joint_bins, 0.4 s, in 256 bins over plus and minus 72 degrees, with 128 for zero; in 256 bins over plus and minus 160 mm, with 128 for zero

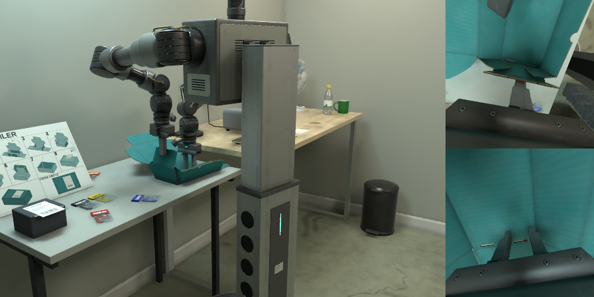R joints 72 7 -121 81 -55 -14 62, 456 -96 15, 0 0 -100, 98 21 0, 35. L joints 84 11 -116 112 -67 -15 107, 394 95 137, 0 0 -100, -99 -14 0, 0. Torso joints 884. Base. Camera -986 1016 568, 71 -66 -25, -68 -74 0

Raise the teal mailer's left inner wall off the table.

128 128 128 128 128 128 128 82 126 126 129 125 127 128 127 0 128 128 128 128
